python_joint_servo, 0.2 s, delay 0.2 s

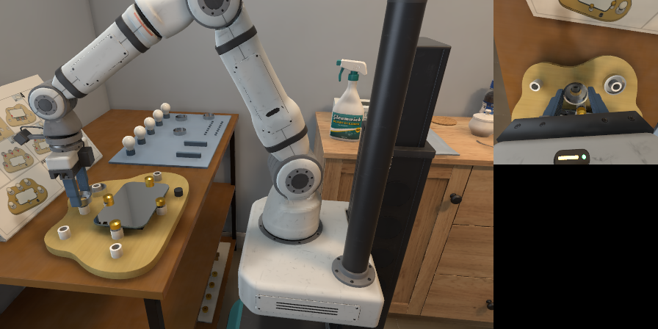R joints -13 20 105 0 56 0, 544 113 849, -1 0 -100, 23 -97 -1, 47. Torso joints 320. Base. Camera 81 702 1261, 12 -88 -46, -99 -13 0
arm.servo_j([-0.227, 0.352, 1.827, 0.008, 0.970, -0.006])
arm.gripper.move(0.047)
torso.move(0.320)
base.move(0.000, 0.000, 0.000)

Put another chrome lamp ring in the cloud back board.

arm.servo_j([-0.225, 0.359, 1.836, 0.010, 0.951, -0.008])
arm.gripper.move(0.037)
